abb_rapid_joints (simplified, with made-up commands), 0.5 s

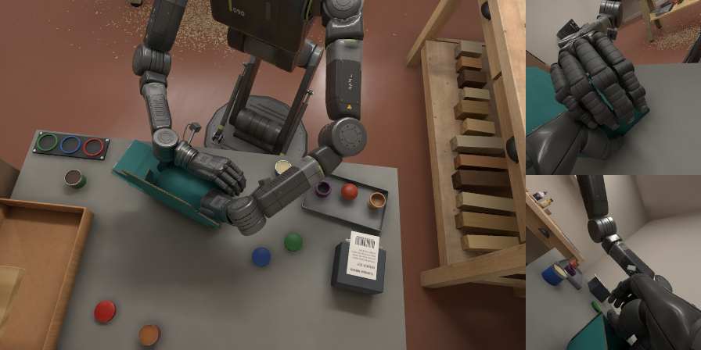R joints 46 8 -49 73 112 -47 -88, 480 160 80, 16 74 -65, -17 67 72, 11, tips 13 40 121, 21 66 125, 4 66 125, -12 66 122, -28 68 109. L joints 69 28 -67 59 103 -78 -78, 543 138 16, 1 -1 -100, 17 99 -1, 7, tips 18 -35 124, 21 -55 123, 4 -59 124, -12 -58 121, -28 -58 110. Torso joints 282. Base. Camera 776 340 1009, -36 -13 -92, -44 90 4
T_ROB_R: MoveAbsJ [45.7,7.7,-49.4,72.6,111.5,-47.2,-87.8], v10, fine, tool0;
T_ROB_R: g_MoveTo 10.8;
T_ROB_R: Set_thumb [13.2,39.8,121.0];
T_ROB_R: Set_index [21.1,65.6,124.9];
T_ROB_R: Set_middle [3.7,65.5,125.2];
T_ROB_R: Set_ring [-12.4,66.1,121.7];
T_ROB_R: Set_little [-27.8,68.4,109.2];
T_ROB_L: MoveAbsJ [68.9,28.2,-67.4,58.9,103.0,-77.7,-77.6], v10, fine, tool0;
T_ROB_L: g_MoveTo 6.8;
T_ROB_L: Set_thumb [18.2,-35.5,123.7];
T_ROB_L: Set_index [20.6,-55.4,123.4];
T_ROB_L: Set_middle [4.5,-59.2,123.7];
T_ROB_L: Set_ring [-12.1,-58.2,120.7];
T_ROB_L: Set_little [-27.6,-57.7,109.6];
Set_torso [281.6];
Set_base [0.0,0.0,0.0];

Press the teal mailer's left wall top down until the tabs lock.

T_ROB_R: MoveAbsJ [48.5,9.9,-51.0,76.7,111.3,-45.6,-81.4], v50, fine, tool0;
T_ROB_R: g_MoveTo 53.6;
T_ROB_R: Set_thumb [26.6,-2.9,124.3];
T_ROB_R: Set_index [21.1,66.0,125.2];
T_ROB_R: Set_middle [3.8,65.7,125.3];
T_ROB_R: Set_little [-27.8,68.3,109.2];
T_ROB_L: MoveAbsJ [68.3,28.1,-67.8,58.5,102.7,-77.5,-78.1], v20, fine, tool0;
T_ROB_L: g_MoveTo 0.0;
T_ROB_L: Set_thumb [19.2,-65.5,109.7];
T_ROB_L: Set_index [19.6,-42.4,118.6];
T_ROB_L: Set_middle [4.5,-53.2,121.7];
T_ROB_L: Set_ring [-12.1,-56.2,119.7];
T_ROB_L: Set_little [-27.7,-57.6,109.6];
Set_base [0.0,0.1,0.0];
